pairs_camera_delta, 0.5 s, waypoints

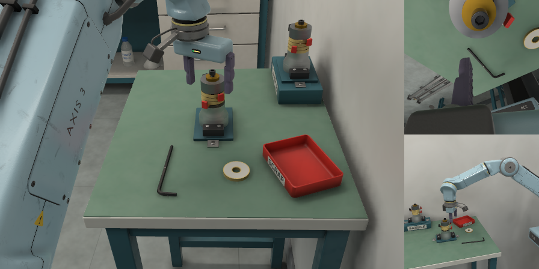R -18 -111 767, 4 81 59, 86 27 -43, 72. Camera 504, -4 -80 -60

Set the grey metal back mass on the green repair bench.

position x=+9 y=-31 z=+13 rotation rx=-1.1 ry=-23.0 rz=-16.3
